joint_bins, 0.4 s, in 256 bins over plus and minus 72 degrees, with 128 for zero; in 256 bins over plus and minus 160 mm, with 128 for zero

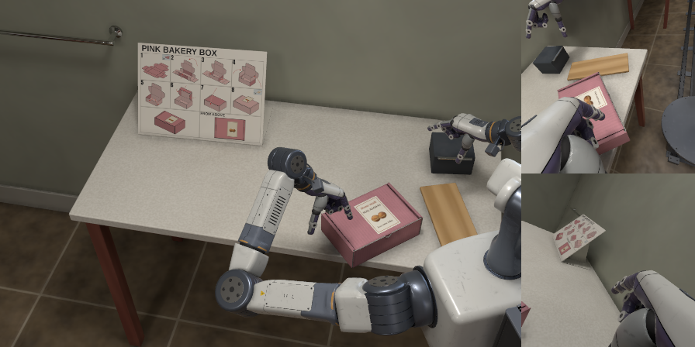R joints 121 52 -137 108 -2 -5 117, 614 -156 197, 31 39 -87, 76 45 47, 71, tips 15 -12 123, 15 105 123, 6 43 74, -10 40 66, -21 39 60. L joints 53 54 -33 108 105 -100 -16, 425 231 197, -33 4 -94, -27 95 14, 72, tips 15 12 123, 15 -106 124, 6 -43 74, -10 -41 66, -21 -39 60. Torso joints 646. Camera -640 586 1540, 69 -12 -72, -22 -97 -5

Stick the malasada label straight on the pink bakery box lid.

129 129 127 127 128 130 128 189 128 128 128 128 128 128 128 128 128 128 128 128 128 128 128 125 138 134 127 135 124 121 190 128 128 128 128 128 128 128 128 128 128 128 128 128 128 128 128
